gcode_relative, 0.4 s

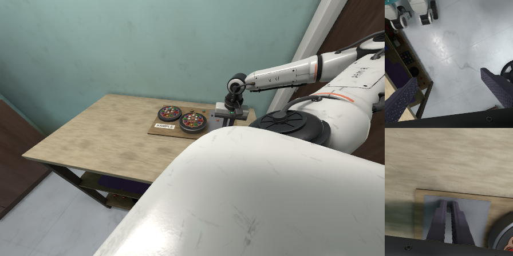R 183 -532 32, 0 0 -100, 95 30 0, 11. L 417 308 455, 0 0 -100, 0 100 0, 128. Base. Head -61 43. Camera 110 -73 485, 36 -64 -68, -87 -49 0

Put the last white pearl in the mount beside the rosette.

T1 G91 G1 X45.3 Y5.6 Z27.7 A0.0 B0.0 C0.6 S7.8
